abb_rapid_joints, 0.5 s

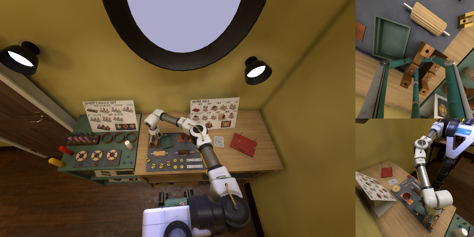R joints 76 -2 -101 48 -94 72 145, 576 131 63, 0 0 -100, 4 100 0, 30, tips 0 -13 201, 20 16 199, -20 16 199. Torso joints 525. Base. Camera 48 -9 1187, 54 -4 -84, -8 -100 0
MoveAbsJ [75.8,-2.2,-101.4,47.9,-93.8,72.5,144.7], vmax, fine, tool0;
g_MoveTo 30.0;
Set_thumb [0.0,-12.9,201.1];
Set_index [19.8,16.3,199.4];
Set_middle [-19.7,16.3,199.4];
Set_torso [524.9];
Set_base [0.0,0.0,0.0];

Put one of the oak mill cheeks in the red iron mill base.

MoveAbsJ [77.5,-1.1,-100.9,50.6,-93.4,73.8,145.9], vmax, fine, tool0;
g_MoveTo 15.0;
Set_thumb [0.0,10.0,192.2];
Set_index [16.8,-3.4,195.6];
Set_middle [-16.8,-3.4,195.6];
Set_base [0.0,0.1,0.0];
